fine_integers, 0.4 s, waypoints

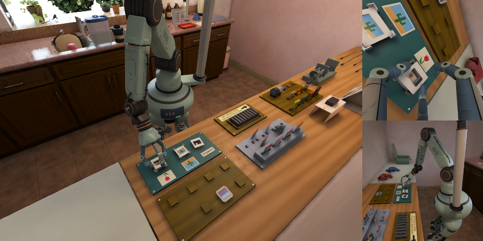R 458 -122 51, 60 25 -76, 68 -66 32, 56, tips 0 -37 147, 30 17 146, -32 19 147. Base. Camera 904 -124 694, -72 15 -68, 20 98 1
45840,-12171,5053,26114,12846,10619,5630,0,-3709,14701,2965,1683,14598,-3193,1922,14697,0,0,0

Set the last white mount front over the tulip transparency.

45516,-12251,4817,26195,12824,10512,5260,0,-3482,14666,2960,1669,14604,-2981,1636,14653,15,-13,-2
